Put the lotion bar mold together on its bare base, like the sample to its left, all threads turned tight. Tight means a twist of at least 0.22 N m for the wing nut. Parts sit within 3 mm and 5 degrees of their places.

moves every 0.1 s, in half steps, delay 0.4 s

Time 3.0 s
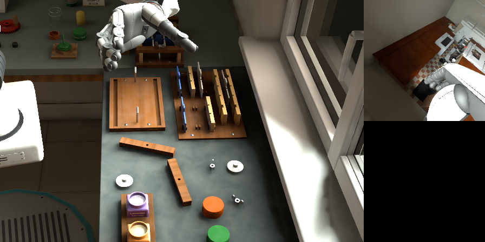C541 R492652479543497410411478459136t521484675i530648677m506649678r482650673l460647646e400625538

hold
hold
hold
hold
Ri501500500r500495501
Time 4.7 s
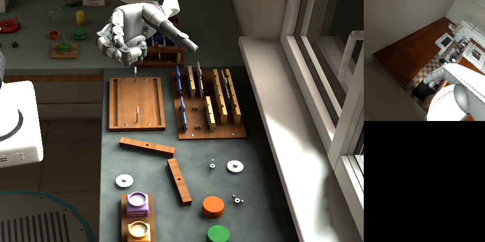C541 R493652480542497409411478459136t521484675i534648677m509649678r486557595l469555587e401626539

R521530542498480523500t500513500i500487500m500488500
R524536550498476526500t500514500i500488500m500488500
R528542557497470530500t500513500i500488500m500488500
R531546560495468534500t500511500i500488500m500488500
R533546561494466536500t500510500i500488500m500488500
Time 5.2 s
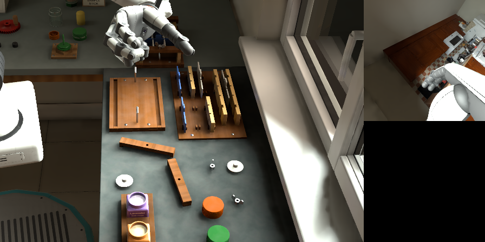C541 R497658488553501415420466450105t522503676i533627678m509631678r486557594l470555585e399625540

R534548566495466537500t500510500i500488500m500488500
R534546566497466535500t500509500i500488500m500488500
R537548565495464537500t500509500i500488500m500488500
R537546563495464537500t500509500i500488500m500488500
R536546564497466535500t500510500i500488500m500488500
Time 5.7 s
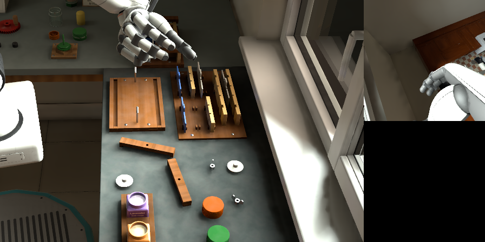C541 R508673507573519434454442433064t522523677i533606678m509610678r486557594l470555585e395624541

R536546564497466535500t500510500i500495500m500488500
R539546564495464537500t500510500i500496500m500495500
R540544563495464537500
R541544564495464537500t500506499i500494499m500496499r500500498l500500498
R541544564495466537500t500501500i500499500m500497500r500500499l500500499
